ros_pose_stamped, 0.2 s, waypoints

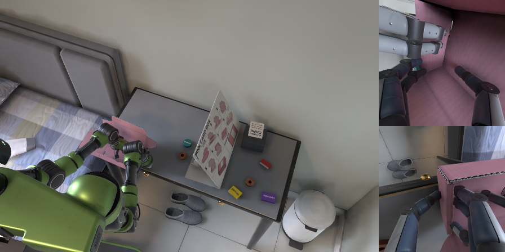R 539 -135 43, 21 30 -93, 13 93 34, 4, tips 0 -8 144, 12 13 145, -12 13 145. L 594 -98 56, 9 -71 -70, 6 70 -71, 58, tips 0 34 145, 12 -45 146, -12 -37 146. Base. Camera -199 -528 1633, 54 10 -84, 20 -98 1
right_pose: {position: {x: 0.5393, y: -0.1352, z: 0.0427}, orientation: {x: 0.085, y: 0.978, z: 0.164, w: 0.095}}
right_gripper: {position: 0.0043}
right_thumb: {thumb_x: 0.0000, thumb_y: -0.0080, thumb_z: 0.1444}
right_index: {index_x: 0.0115, index_y: 0.0135, index_z: 0.1451}
right_middle: {middle_x: -0.0115, middle_y: 0.0133, middle_z: 0.1455}
left_pose: {position: {x: 0.5938, y: -0.0980, z: 0.0565}, orientation: {x: 0.011, y: 0.922, z: -0.384, w: 0.052}}
left_gripper: {position: 0.0579}
left_thumb: {thumb_x: 0.0000, thumb_y: 0.0340, thumb_z: 0.1447}
left_index: {index_x: 0.0115, index_y: -0.0453, index_z: 0.1457}
left_middle: {middle_x: -0.0115, middle_y: -0.0368, middle_z: 0.1463}
base: {forward: 0.0000, left: 0.0000, turn_left: 0.000}

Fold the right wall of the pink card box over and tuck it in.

right_pose: {position: {x: 0.5393, y: -0.1349, z: 0.0427}, orientation: {x: 0.084, y: 0.978, z: 0.166, w: 0.094}}
right_gripper: {position: 0.0000}
right_thumb: {thumb_x: 0.0000, thumb_y: -0.0001, thumb_z: 0.1411}
right_index: {index_x: 0.0115, index_y: 0.0023, index_z: 0.1402}
right_middle: {middle_x: -0.0115, middle_y: 0.0014, middle_z: 0.1398}
left_pose: {position: {x: 0.5930, y: -0.1005, z: 0.0453}, orientation: {x: 0.009, y: 0.925, z: -0.376, w: 0.052}}
left_gripper: {position: 0.0576}
left_thumb: {thumb_x: 0.0000, thumb_y: 0.0410, thumb_z: 0.1457}
left_index: {index_x: 0.0115, index_y: -0.0302, index_z: 0.1467}
left_middle: {middle_x: -0.0115, middle_y: -0.0371, middle_z: 0.1462}
base: {forward: -0.0001, left: -0.0001, turn_left: 0.000}
